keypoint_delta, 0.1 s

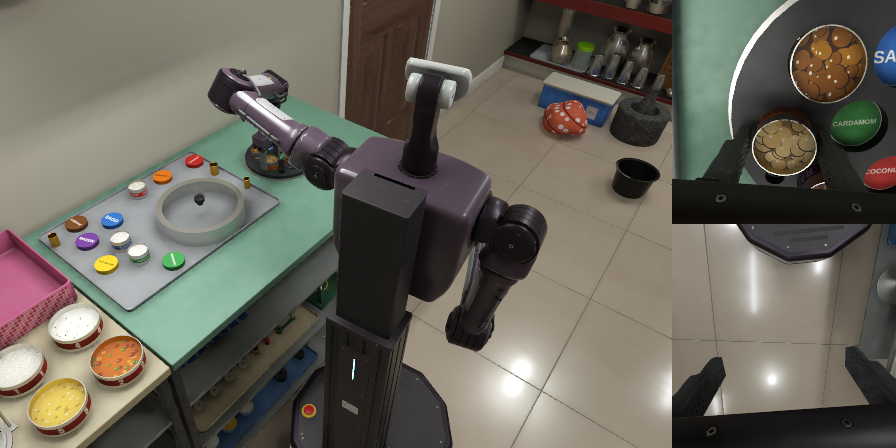R 425 1119 1097, 0 100 0, -86 0 51, 110. L -184 1016 1428, 0 100 0, 54 0 84, 58. Base. Camera 1851, 2 67 74, 100 -3 0

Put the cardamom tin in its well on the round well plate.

R500500500500500500500500500 L496466499501501500501501500 B500500500
